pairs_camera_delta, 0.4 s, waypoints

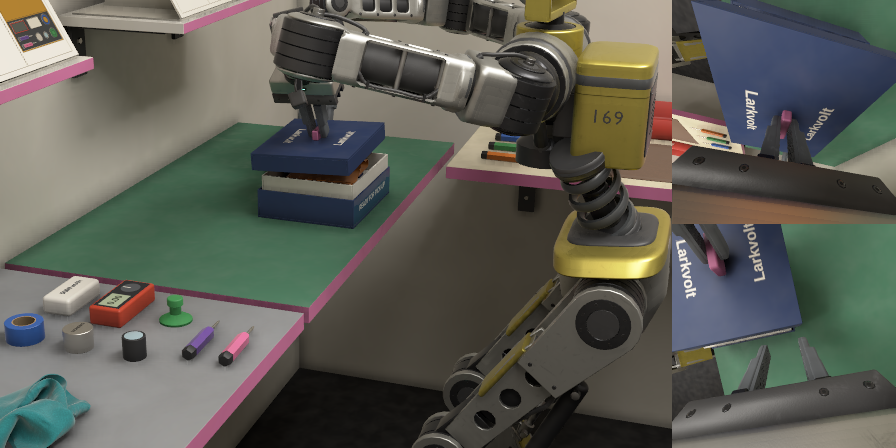R -37 -199 2049, -13 99 -1, -94 -12 31, 40. L -31 -163 1904, 18 70 69, -94 -7 32, 11. Base. Camera 639, 0 -94 -34

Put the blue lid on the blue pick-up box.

R: position x=+0 y=+0 z=+0 | L: position x=+6 y=+13 z=+7 rotation rx=+0.0 ry=-0.1 rz=+0.0 grip=-5 | base forward=+0 left=+0 turn_left=+0.0
